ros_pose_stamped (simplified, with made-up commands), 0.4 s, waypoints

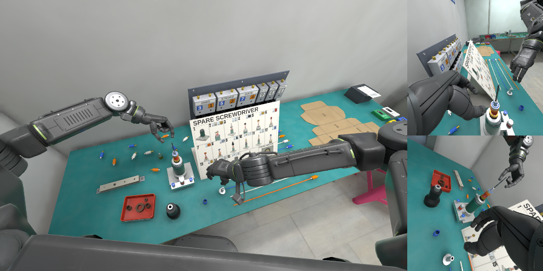R 343 -27 166, 0 0 -100, 50 87 0, 31, tips 13 18 105, 20 61 105, 5 61 105, -8 34 56, -18 33 50. L 463 171 241, -45 -38 -81, -65 76 0, 16, tips 13 -19 104, 13 -60 106, 5 -36 62, -8 -34 55, -18 -33 50. Base. Head 4 52. Camera 129 7 700, 61 5 -79, 8 -100 0
right_pose: {position: {x: 0.3427, y: -0.0269, z: 0.1657}, orientation: {x: 0.258, y: 0.966, z: 0.000, w: 0.000}}
right_gripper: {position: 0.0309}
right_thumb: {thumb_x: 0.0128, thumb_y: 0.0176, thumb_z: 0.1046}
right_index: {index_x: 0.0198, index_y: 0.0611, index_z: 0.1051}
right_middle: {middle_x: 0.0054, middle_y: 0.0611, middle_z: 0.1053}
right_ring: {ring_x: -0.0083, ring_y: 0.0339, ring_z: 0.0559}
right_little: {little_x: -0.0180, little_y: 0.0328, little_z: 0.0503}
left_pose: {position: {x: 0.4629, y: 0.1713, z: 0.2406}, orientation: {x: 0.329, y: -0.892, z: 0.107, w: 0.291}}
left_gripper: {position: 0.0162}
left_thumb: {thumb_x: 0.0128, thumb_y: -0.0192, thumb_z: 0.1043}
left_index: {index_x: 0.0131, index_y: -0.0596, index_z: 0.1056}
left_middle: {middle_x: 0.0051, middle_y: -0.0365, middle_z: 0.0622}
left_ring: {ring_x: -0.0080, ring_y: -0.0338, ring_z: 0.0550}
left_little: {little_x: -0.0181, little_y: -0.0327, little_z: 0.0502}
base: {forward: 0.0000, left: 0.0000, turn_left: 0.000}
head: {pan: 0.076, tilt: 0.908}

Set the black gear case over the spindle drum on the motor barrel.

right_pose: {position: {x: 0.3428, y: -0.0269, z: 0.1656}, orientation: {x: 0.258, y: 0.966, z: 0.000, w: 0.000}}
right_gripper: {position: 0.0305}
right_thumb: {thumb_x: 0.0130, thumb_y: 0.0175, thumb_z: 0.1046}
right_index: {index_x: 0.0197, index_y: 0.0612, index_z: 0.1051}
right_middle: {middle_x: 0.0053, middle_y: 0.0614, middle_z: 0.1053}
right_little: {little_x: -0.0178, little_y: 0.0328, little_z: 0.0504}
left_pose: {position: {x: 0.4656, y: 0.1726, z: 0.2556}, orientation: {x: 0.342, y: -0.927, z: 0.054, w: 0.142}}
left_gripper: {position: 0.0160}
left_thumb: {thumb_x: 0.0130, thumb_y: -0.0194, thumb_z: 0.1043}
left_index: {index_x: 0.0131, index_y: -0.0597, index_z: 0.1055}
left_middle: {middle_x: 0.0051, middle_y: -0.0366, middle_z: 0.0622}
left_ring: {ring_x: -0.0080, ring_y: -0.0337, ring_z: 0.0550}
left_little: {little_x: -0.0180, little_y: -0.0327, little_z: 0.0503}
